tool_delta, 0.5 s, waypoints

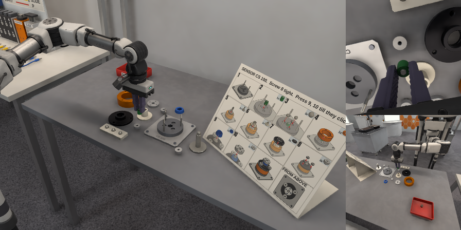R -124 613 937, 0 100 0, -84 0 55, 17. Base. Camera 693, 0 57 82, 100 0 0

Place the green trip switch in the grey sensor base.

R467395516500500500496 B500500500
